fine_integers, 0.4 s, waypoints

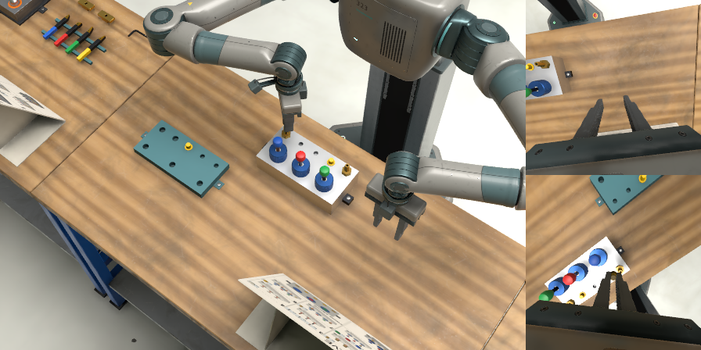R 396 -89 142, 1 -1 -100, -70 -72 0, 12. L 501 290 162, 0 0 -100, 0 100 0, 48. Base. Camera 1227 569 1701, -37 -34 -86, -62 78 -4
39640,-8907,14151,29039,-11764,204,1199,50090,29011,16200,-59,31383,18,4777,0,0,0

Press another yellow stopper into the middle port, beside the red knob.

38469,-640,10055,30135,-8716,-52,30,50149,29103,16192,-58,31378,8,4777,12,-5,-2
